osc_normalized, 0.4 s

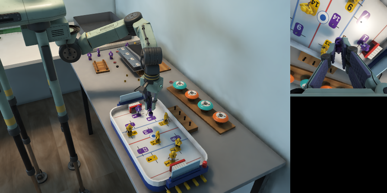R 462 -467 916, 0 1 -100, -53 84 1, 12. Base. Camera 52 -1257 1608, 35 73 -59, 90 -43 0

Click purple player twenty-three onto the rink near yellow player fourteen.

[-0.388, -0.456, -0.003, -0.001, -0.006, -0.150, 1.00, 0.000, 0.000, 0.000]
